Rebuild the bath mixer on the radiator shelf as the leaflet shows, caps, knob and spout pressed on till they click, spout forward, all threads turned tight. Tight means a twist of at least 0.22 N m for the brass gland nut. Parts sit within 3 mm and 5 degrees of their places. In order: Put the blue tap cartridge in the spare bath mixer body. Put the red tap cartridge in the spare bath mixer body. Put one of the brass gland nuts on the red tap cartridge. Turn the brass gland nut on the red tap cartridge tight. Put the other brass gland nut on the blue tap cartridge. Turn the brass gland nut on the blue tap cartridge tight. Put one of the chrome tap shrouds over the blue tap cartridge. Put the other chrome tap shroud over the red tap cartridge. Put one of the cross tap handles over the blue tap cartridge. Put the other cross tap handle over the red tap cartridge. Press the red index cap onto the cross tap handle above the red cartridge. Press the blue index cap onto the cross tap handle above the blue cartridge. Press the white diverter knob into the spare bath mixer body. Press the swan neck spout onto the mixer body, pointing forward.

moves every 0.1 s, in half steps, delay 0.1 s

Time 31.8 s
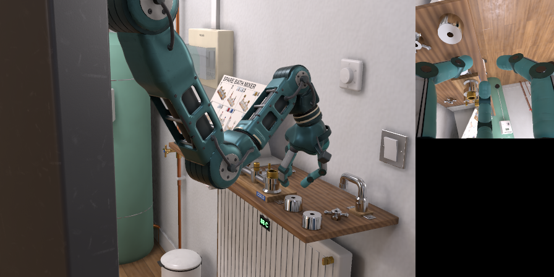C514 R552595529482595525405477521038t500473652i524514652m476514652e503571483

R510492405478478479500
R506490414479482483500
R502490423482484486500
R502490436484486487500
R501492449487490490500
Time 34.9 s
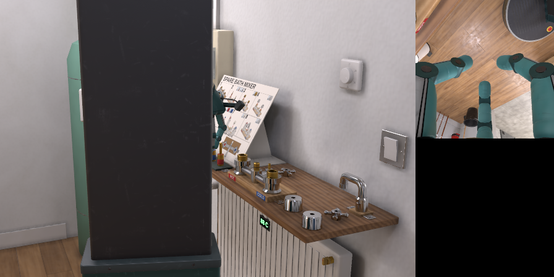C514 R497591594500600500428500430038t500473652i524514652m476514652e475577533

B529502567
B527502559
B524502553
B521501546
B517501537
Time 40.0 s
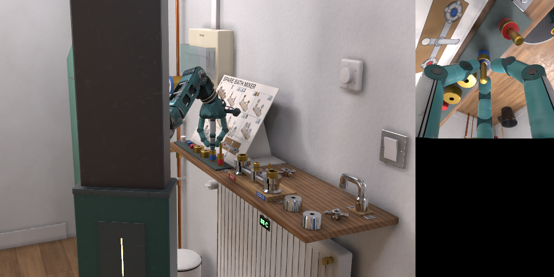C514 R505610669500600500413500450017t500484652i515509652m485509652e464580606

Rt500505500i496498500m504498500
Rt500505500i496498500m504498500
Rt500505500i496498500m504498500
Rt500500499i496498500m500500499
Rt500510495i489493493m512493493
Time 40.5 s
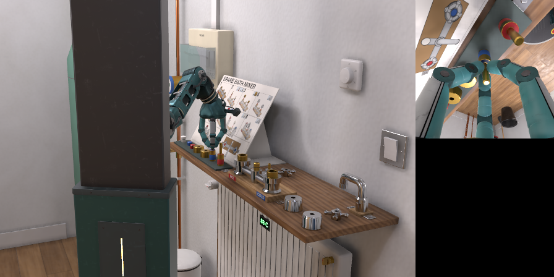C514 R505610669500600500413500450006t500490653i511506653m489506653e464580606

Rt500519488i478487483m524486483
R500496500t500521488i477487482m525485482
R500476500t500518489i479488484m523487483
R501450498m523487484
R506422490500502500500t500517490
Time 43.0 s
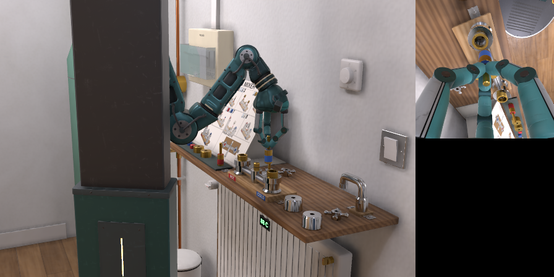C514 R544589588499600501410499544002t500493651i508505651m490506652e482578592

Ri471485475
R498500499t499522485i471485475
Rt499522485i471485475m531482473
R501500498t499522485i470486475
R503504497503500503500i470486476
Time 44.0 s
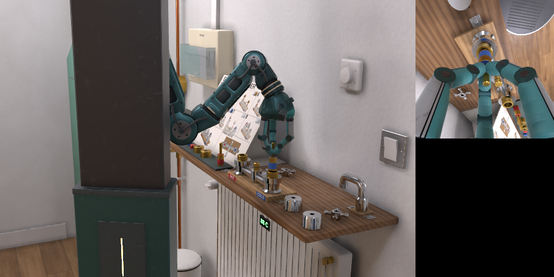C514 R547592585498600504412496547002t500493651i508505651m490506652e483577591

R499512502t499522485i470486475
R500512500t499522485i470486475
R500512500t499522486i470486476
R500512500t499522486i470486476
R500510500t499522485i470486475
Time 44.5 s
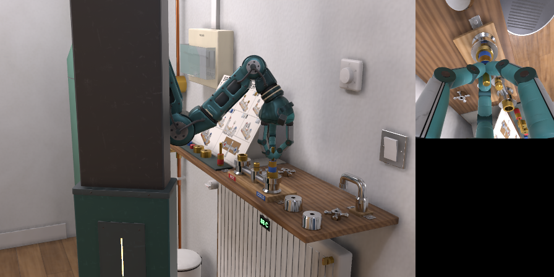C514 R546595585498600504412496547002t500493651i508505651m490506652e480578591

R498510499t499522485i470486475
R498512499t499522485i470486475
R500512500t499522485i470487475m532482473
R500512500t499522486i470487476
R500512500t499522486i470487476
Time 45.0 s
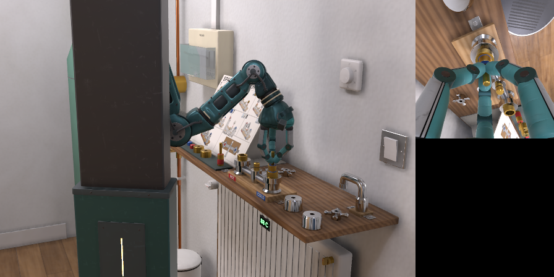C514 R546599585498600504412496547001t500493651i508505651m490506652e478579591

R498510499t499522486i470487476
Rt499522485i470487475m532482473
R498502499t499522486i470487476m531483474
Rt499522486i470487476
Rt499522486i470487476m531483474
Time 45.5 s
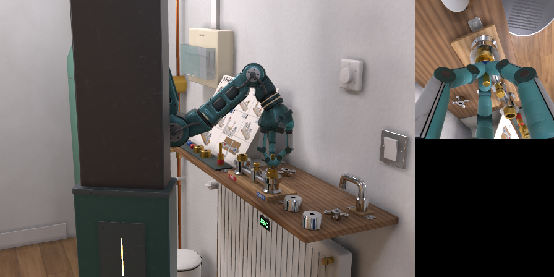C514 R546600585498600504412496547002t500493651i508505651m490506652e477579591

R500500500t499521486i470487476m531482474 B500500500
Rt499521486i470487476
Rt499521486i470487476m532482473
Rt499521486i470487476m532482473
Rt499521486i470487476m532482473
Rt499521486i470487476m532482473
Rt499521486i470487476m532482473
Rt499521486i470487476m532482473
Rt499519488i473487479m529484477
Rt500509495i486494492m514492491
Rt500499500i500500501m501500500
Rt500499500i501500500m499500500
Rt500499500i501501500m499501500
Rt500499499i501501499m499501499
Rt500497499i503502499m498501499
Rt500488500i509505500m491505500
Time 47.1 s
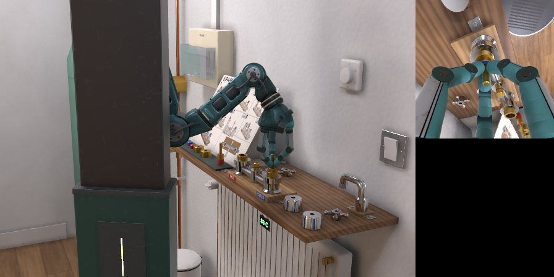C514 R546600585498600504412496547007t500490652i510506652m488507652e477579591

Rt500485501i511507501m488507501
Rm491505501
Rm497502500
hold
hold
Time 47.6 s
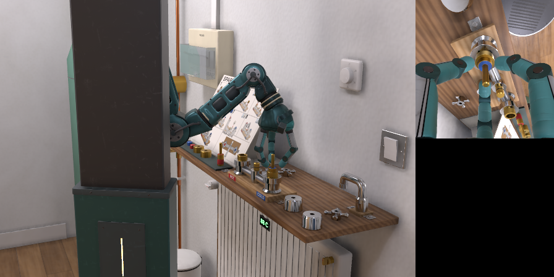C514 R546600585498600504412496547034t500475652i522513652m477513652e477579591

R499482502496500499500
R499458504493498497500
R492442514493496497500
R484442530496492499500
R472456555498484499500
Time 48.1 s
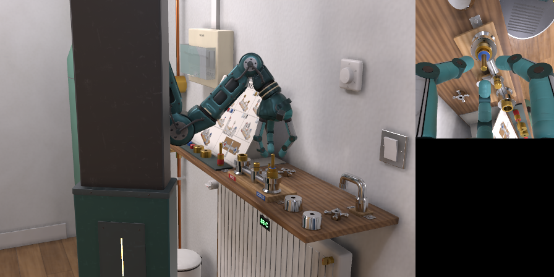C514 R545592587500600500411500546034t500474652i522513653m478513652e480578592

R460476579500474500500
R452494593500468500500
R450502599499466502500
R450506600501464503500
R450510600502462501500
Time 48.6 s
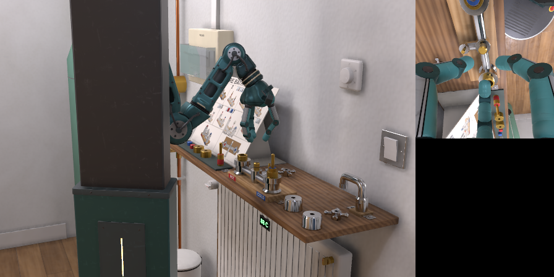C514 R535588608500600498403500522034t500474652i522513653m478513652e477579597

R450512600502462501500
R450512599502462501500
R450512600502462501500
R450512600502462501500
R450514600501462503500
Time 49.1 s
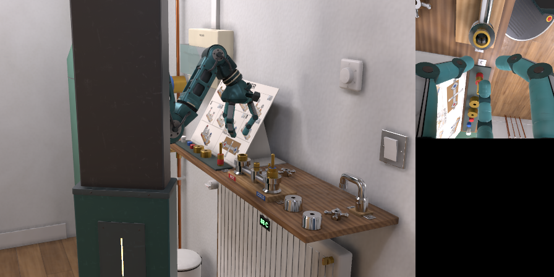C514 R522590634501600498401501489034t500474652i522513653m478513652e470580601

R453512597502464501500
R461510583502470501500
R471508564502478501500
R483506536504488501500
R492502514
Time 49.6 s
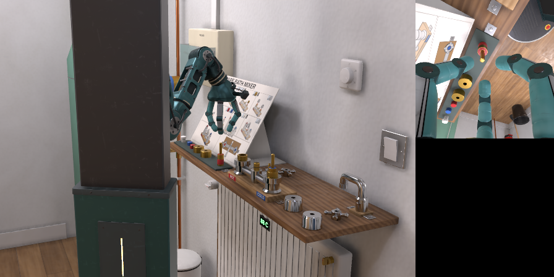C514 R512593655501600498407500463034t500474652i522513653m478513652e468579607

hold
R501500498500500500500
Rt500501500i499499500
R502516501m501499500
R502538501502500501500t500508497i490494495m510494496
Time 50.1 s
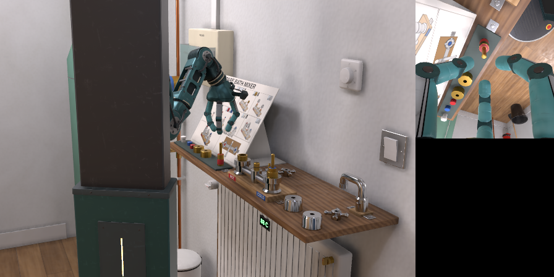C514 R511593655500600499407500463034t500475652i522513653m478513652e468579607

R503558499t500503500i497498500m502499500
R501566498t500504499i494496498m505497498
R499560497500500500500t500497502i504502502m497502502
R498544499t500502499i498499499m503499499
R499524502t500498501i503502502m497502502
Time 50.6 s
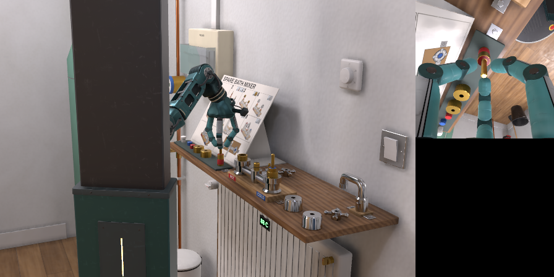C514 R512608655500600500407500463024t500479652i517510651m482510651e463581601

Rt500499501m499501501
hold
hold
R501500498t500501500i499499500
Rt500506500i495497500m504498500
hold
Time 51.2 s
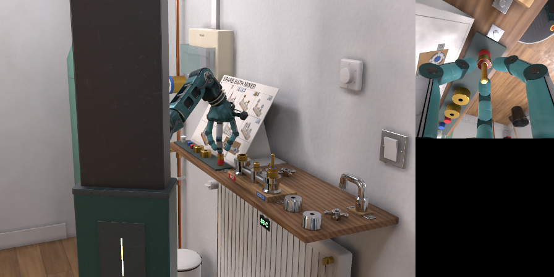C514 R512610655500600500407500463026t500479653i518510653m481511652e462581599

Rt500505500i495497500m504498500
Rt500506500i495497500m504498500
Rt500505500i495497500m504498500
Rt500506500i495497500m504498500
Rt500506500i495497500m504498500
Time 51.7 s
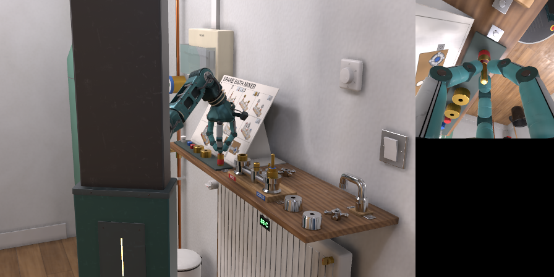C514 R512610655500600500407500463009t500488653i510506653m487507652e462581599

Rt500506499i495497499m504498500
Rt500507496i491495494m509495495
Rt500516489i479488484m521488485
Rt500524483i470483473m530483474
Rt500525483i470483473m531482474
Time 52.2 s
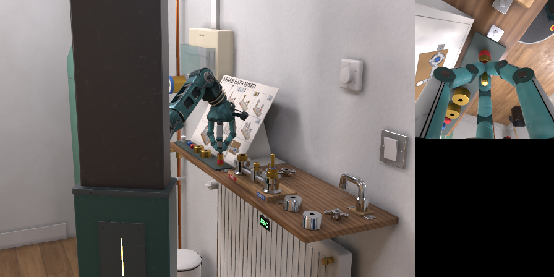C514 R512610655500600500407500463002t500492652i507504652m489506652e462581599

R503486497500502500500t500523484i470483474
R506466490500504500500i471483475
R518448471500510500500m530483475
R533438444500518500500
R545436425500526500500
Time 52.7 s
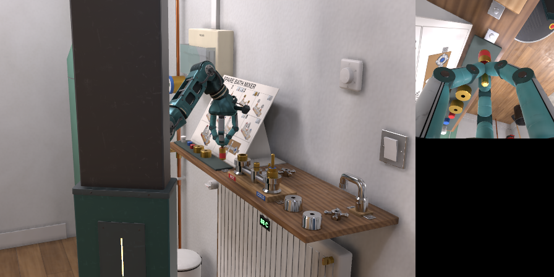C514 R514602651500600500406500467001t500493651i507504651m489506652e464581600

R548438416500530500500
R548448416497530501500
R547458420497528501500
R537480439498522499500
R524502462498514499500
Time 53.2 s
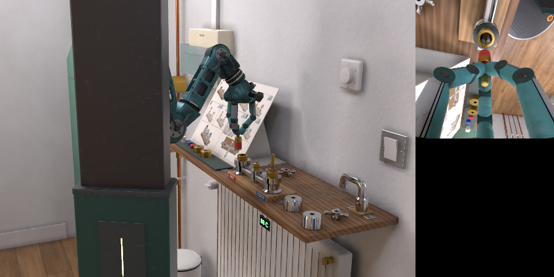C514 R526589630500600501400500492001t500493651i507504651m489506652e471579602

R509512482498508499500
hold
R501500498
Rt500522485i470484475m531482474
Ri470485475
R503502499503500503500i470485475
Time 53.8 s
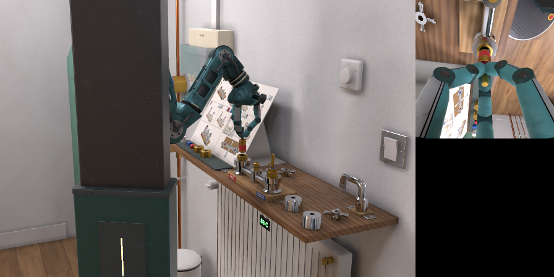C514 R528590627500600500400500497001t500493651i507504651m489506652e472580601

R502504494506500507500i470485475
R502508494506500507500i470485475
R501510498i470485475
R500512500i470485476
R500512500i470485476
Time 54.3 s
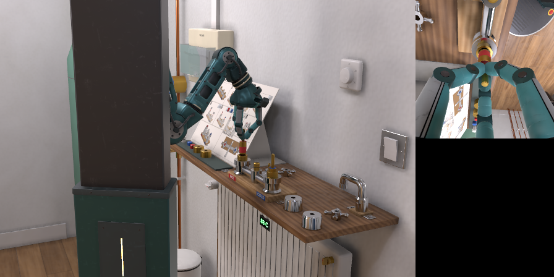C514 R529592626496600503400496497001t500493651i507504651m489506652e472580600

R500512500i470485476
R500512500i470485475
R498512499i470485475
R498512499t499522485i470485475
R500510500t499522485i470485475m531482473
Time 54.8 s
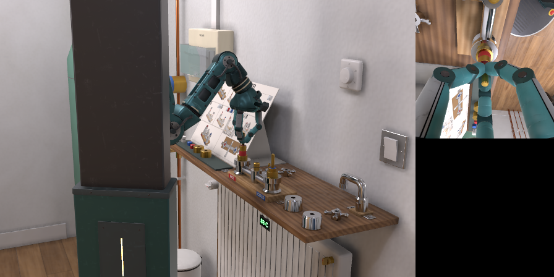C514 R528595626496600503400496496001t500493651i507504652m489506652e470580598

R500510500t499522485i470485475
R500512500t499522485i470486475
R500512500t499522485i470486475
R500512500i470486475
R500512500t499522486i470486476
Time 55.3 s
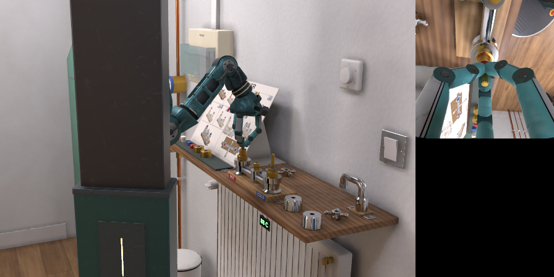C514 R529598626496600503400496496001t500493651i507504652m489506652e468580597

R500510500t499522486i470486476
R500508500t499522486i470486476
Rt499522486i470486476
Rt499522486i470486476
R500504500t499522486i470486476
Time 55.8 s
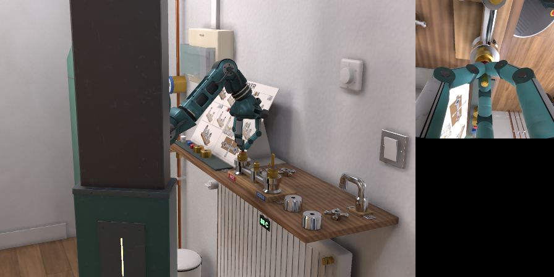C514 R528600626497600503400497496001t500492651i507504652m490506652e467581597

R500504500500500500500t499522486i470486476
Rt499522486i470486476
R500500500t499522486i470486476
Rt499522486i470487476m532482473
Rt499522486i470487476m532482473
Rt499522486i470487476m532482473
R500500500t499522486i470487476
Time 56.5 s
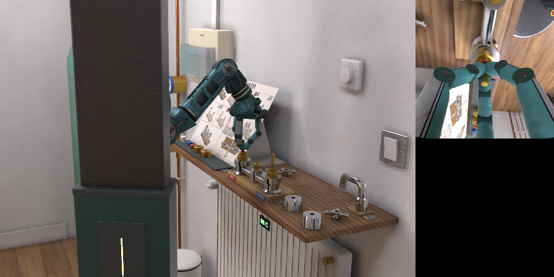C514 R529600626497600503400497496001t500492651i507504652m490506652e467581597

Rt499522485i470487476
Rt499522485i470487476m532482472
Rt499522485i470487476m532482472
Rt499518489i475489482m527485479
R500502500t500507496i490496494m511494493
Rt500499500i501500500m500500501
Rt500499500m499500500
Rt500499500i501501500m499501500
Rt500498500i501501500m499501499
R500502500t500494500i505503500m496502500
Rt500488500i512507500m490506500
Rt500484500i515508500m487508500
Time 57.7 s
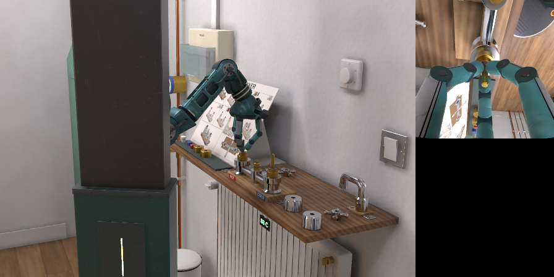C514 R529600626497600503400497496010t500488652i510506652m486508652e467581596

Rt500482500i516509500m485509500
Rt500484500i515508500m486508500
Rm492505500
Rm497502500
hold
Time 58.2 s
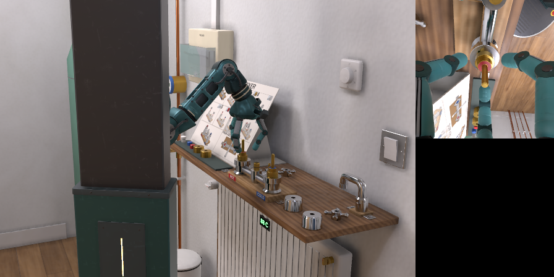C514 R528601626497600503400497496056t500464652i531518652m467519652e467581596

R500498500
R498484499497500497500
R497470503492498493500
R491470518494492493500
R482482536496486499500
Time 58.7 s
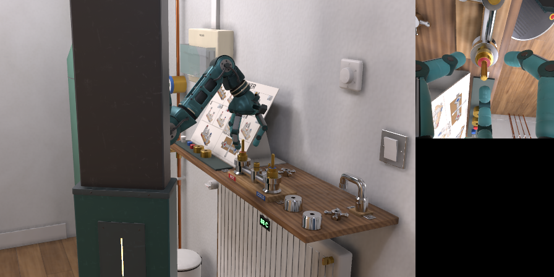C514 R528597627500600500400500495059t500462652i533519652m467519652e467581597

R469498561499478502500
R458510580500470500500
R451518590500466500500
R451522592502468501500
R452524593502468501500
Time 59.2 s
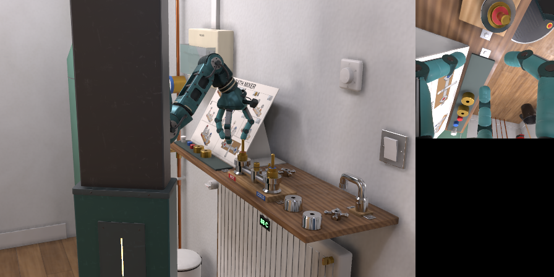C514 R519598645500600499404500472059t500462652i533519652m467519652e467580601

R452524593502470501500
R452524595502470501500
R451524592502472501500
R451524590502474501500
R455524587502478501500
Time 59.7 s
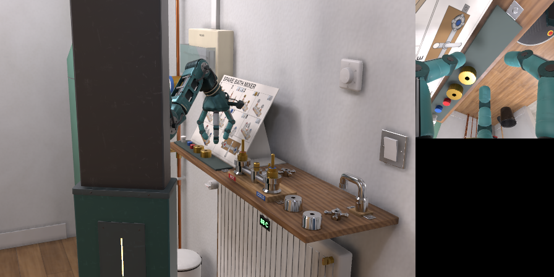C514 R506604669500600499414500448059t500462652i533519652m467519652e466579608

R463518571502482501500
R473512552502488501500
R485506526502494501500
R496502509
hold
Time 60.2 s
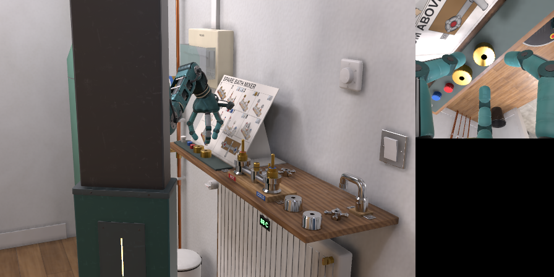C514 R499608682500600499421500438059t500462652i533519652m467519652e465577615

hold
R500518500t500501500i499499500m502499500
R500538500502500501500i498499500m503498500
R500552500t500510498i487492497m514492496
R501554498t500503500i497498500m502499500
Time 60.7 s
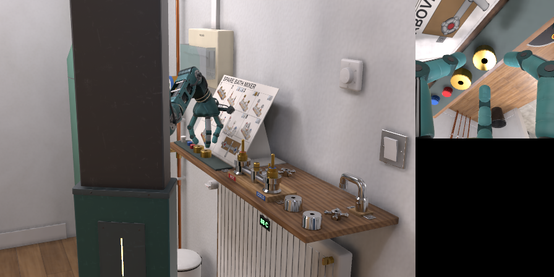C514 R499613682500600500421500438056t500463652i532518652m469518652e465578614

R501546498t500508498i490494497m510494497
R500530500t500497502i504502502m495503502
R500516500
hold
hold
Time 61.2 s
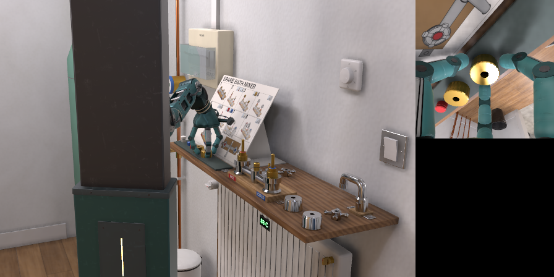C514 R499621682500600500421500439049t500466653i528516652m472516652e464579611

hold
Rt500504500i497498500m503499500
Rt500506500i495497500m504497500
Rt500506500
Rt500506500i495497500m504497500
Rt500506500i495497500m504497500
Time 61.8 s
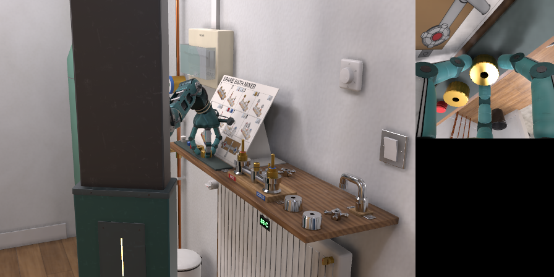C514 R499621682500600500421500439041t500472653i525514653m474515653e464579611

Rt500506500i495497500m504497500
Rt500502499i498499499m501500500
Rt500512495i486492493m513493494
Rt500522489i474485485m525486486
Rt500528485i467481478m533481479
R500496500
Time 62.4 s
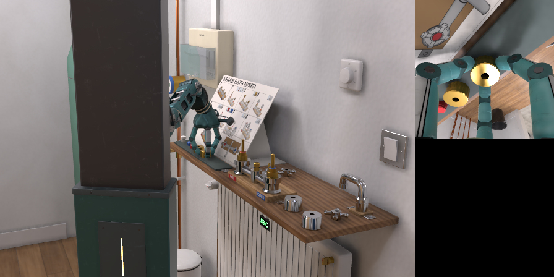C514 R499621682500600500421500439034t500476653i522513652m477513652e464579611

R501482496
R505466487500502500500
R518456466500506500500
R531452443500508500500
R540450426500512500500
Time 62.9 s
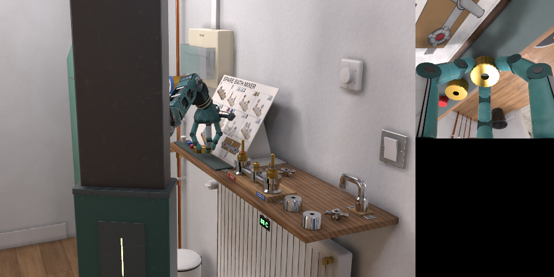C514 R501615679500600501420500440033t500476652i521512652m477513652e464579610

R544452416500514500500
R545454414498518499500
R545456414497518501500
R545456414497520501500
R545456414498522499500
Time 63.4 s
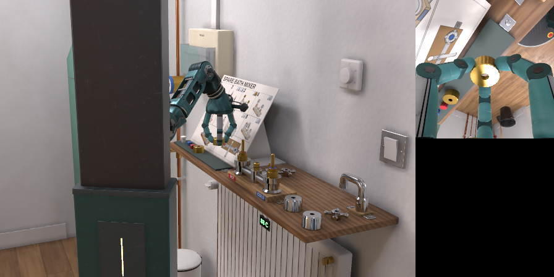C514 R512603659500600501413500451033t500476652i521512652m477513652e465580603

R545456414498522499500
R545456414498522499500
R546458417498522499500
R541464424498522499500
R532480440498518499500
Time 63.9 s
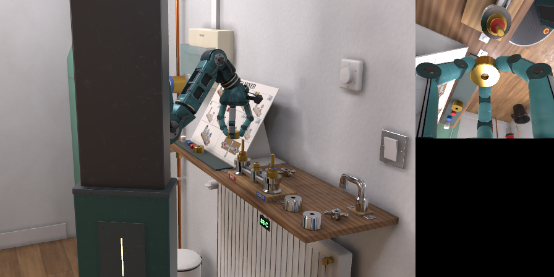C514 R523592637500600501405500469033t500476652i521512652m477513652e469580600

R522500459498512499500
R513520477
R506530491
R501522498
R499508502500500500500
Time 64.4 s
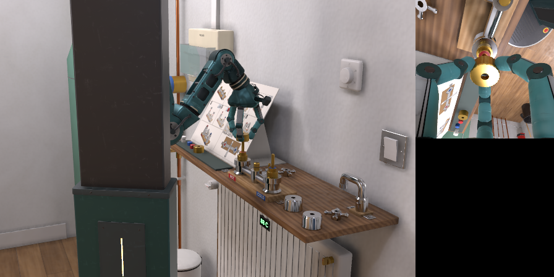C514 R528593627500600500403500477033t500476652i521512652m477513652e469580598

hold
R500500500
hold
R500502500
R498506499
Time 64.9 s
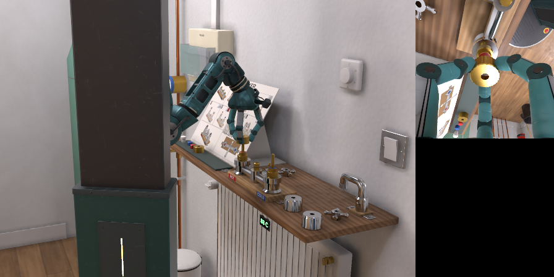C514 R528594627500600500403500477033t500476652i521512652m477513652e468580597

R498510499
R500510500
R502512501
R500512500
R500512500
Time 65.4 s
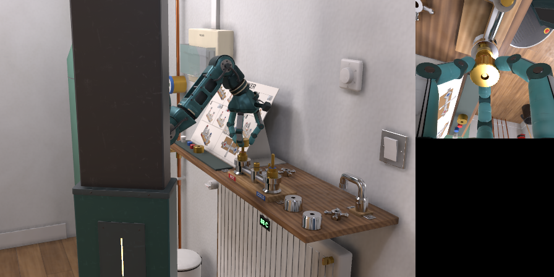C514 R528597627500600500403500477033t500476652i521512652m477513652e467581597

R500512500
R498512499
R498510499
R500510500
R500512500
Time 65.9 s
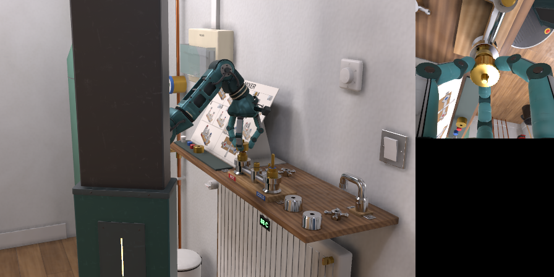C514 R528600627500600500403500477033t500476652i521512652m477513652e465581595

R500512500
R500512500
R500512500i468483480m532481479
R500512500
R500510500
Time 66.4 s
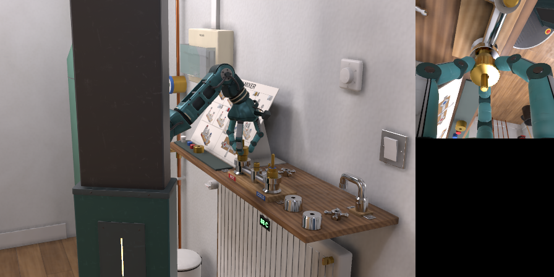C514 R528603627500600500403500477033t500476652i521512652m477513652e463581594

R500510500
R500510500500512500500
R498506499500540500500
R498506499500564500500
R498506499499578502500
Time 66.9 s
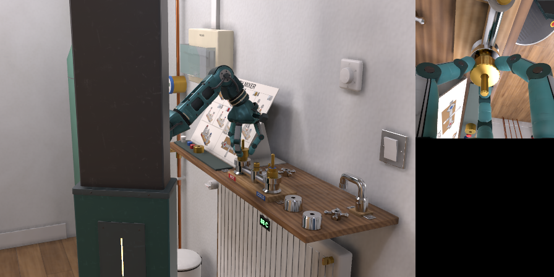C514 R528605627501600501400501495032t500476652i521512652m477513652e463581594

R500506500499568502500
R500506500499540502500
hold
hold
R502500501500500500500
